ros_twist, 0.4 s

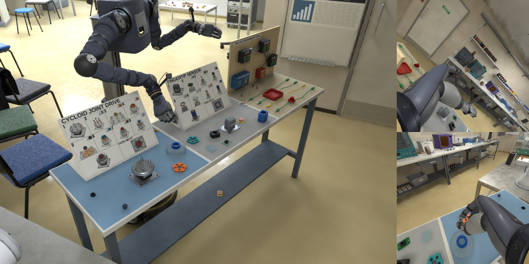R 430 -399 205, 57 15 -81, 25 -97 0, 1, tips 15 36 125, 16 59 126, 6 44 69, -10 40 62, -21 40 56. L 462 163 466, 35 -93 -7, -94 -35 -6, 96, tips 15 12 123, 21 -106 124, 4 -106 125, -13 -107 122, -28 -104 102. Base. Camera 835 -1567 963, -20 81 -56, 97 25 1

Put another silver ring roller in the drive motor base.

right_twist: {linear: {x: 0.003, y: 0.001, z: 0.000}, angular: {x: 0.00, y: 0.00, z: 0.00}}
right_gripper: {position: 0.000}
right_thumb: {thumb_x: 0.000, thumb_y: 0.000, thumb_z: 0.000}
right_index: {index_x: 0.000, index_y: 0.000, index_z: 0.000}
right_middle: {middle_x: 0.000, middle_y: 0.000, middle_z: 0.000}
right_ring: {ring_x: 0.000, ring_y: 0.000, ring_z: 0.000}
right_little: {little_x: 0.000, little_y: 0.000, little_z: 0.000}
left_twist: {linear: {x: -0.001, y: 0.001, z: -0.001}, angular: {x: 0.00, y: 0.00, z: 0.00}}
left_gripper: {position: 0.096}
left_thumb: {thumb_x: 0.000, thumb_y: 0.000, thumb_z: 0.000}
left_index: {index_x: 0.000, index_y: 0.000, index_z: 0.000}
left_middle: {middle_x: 0.000, middle_y: 0.000, middle_z: 0.000}
left_ring: {ring_x: 0.000, ring_y: 0.000, ring_z: 0.000}
left_little: {little_x: 0.000, little_y: 0.000, little_z: 0.000}
cmd_vel: {linear: {x: -0.035, y: 0.003}, angular: {z: -0.373}}
